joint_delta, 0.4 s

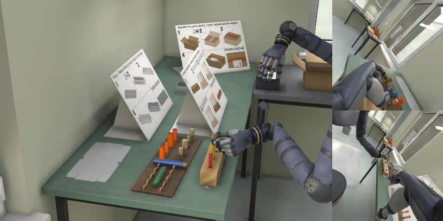R joints -4 59 22 121 108 -86 -46, 370 -301 1023, 6 20 -98, 28 94 21, 96, tips 15 -12 123, 21 106 124, 4 106 125, -13 107 122, -28 104 102. L joints 10 16 -52 109 -66 -96 164, 509 161 927, 99 3 -14, 3 -100 1, 3, tips 17 -33 106, 18 -59 108, 7 -45 64, -10 -42 57, -22 -41 52. Torso joints 712. Base. Camera 175 1544 1618, 31 -87 -38, -94 -34 0

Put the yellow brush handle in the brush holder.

R500500499500499500500500 L464479528455469547536497t500498498i501504498m500500500r500500500l500500500 B500500500
